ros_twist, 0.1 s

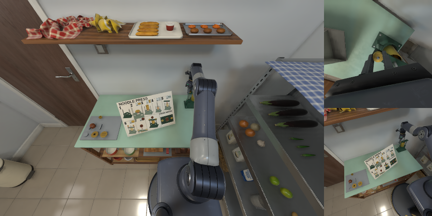R 728 -92 189, 0 0 -100, 71 -71 0, 27. Base. Head 0 52. Camera 18 153 849, 62 0 -79, 0 -100 0

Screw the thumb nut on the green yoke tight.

twist: {linear: {x: 0.000, y: 0.000, z: 0.000}, angular: {x: 0.00, y: 0.00, z: -0.70}}
gripper: {position: 0.000}
cmd_vel: {linear: {x: 0.000, y: 0.000}, angular: {z: 0.00}}
head: {pan: 0.00, tilt: 0.00}
